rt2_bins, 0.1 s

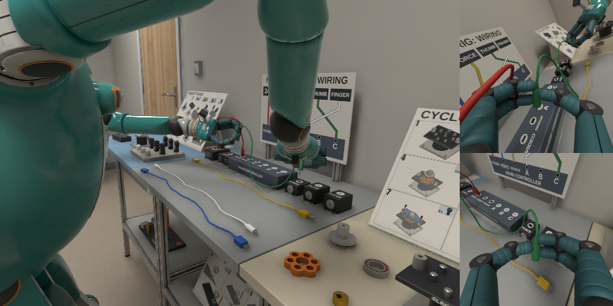R 567 -253 926, 71 47 -53, 59 -81 7, 5, tips 0 -12 128, 12 9 130, -12 10 130. L 565 19 953, 57 -82 -6, -70 -45 -55, 5, tips 0 12 128, 12 -9 130, -12 -10 130. Base. Camera 25 -729 1126, 54 80 -25, 83 -56 1

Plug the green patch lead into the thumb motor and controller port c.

0 134 129 128 133 117 115 255 128 128 128 128 128 128 128 128 128 134 117 127 111 133 141 255 128 128 128 128 128 128 128 128 128 128 128 128
